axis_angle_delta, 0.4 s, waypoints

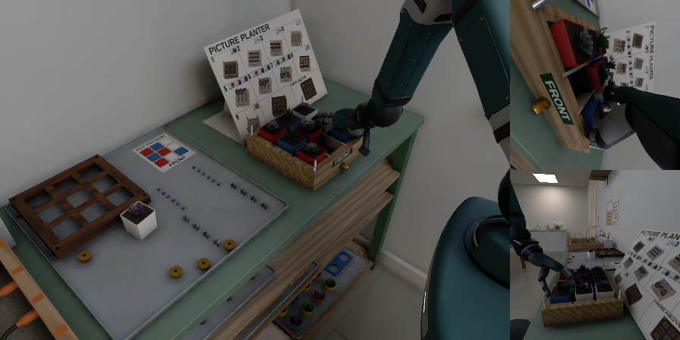R 403 -460 78, -14 -55 -82, 96 -26 2, 77, tips 15 34 123, 26 143 97, 6 109 125. Base. Camera 220 476 730, 35 -68 -65, -89 -45 -1

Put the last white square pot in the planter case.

position: 0.1 -0.1 0.3; rotation: -0.73 -0.69 -0.04 5.4; gripper: 7.7; thumb: 0.0 0.0 0.0; index: 0.0 0.0 0.0; middle: -0.2 -0.1 0.0
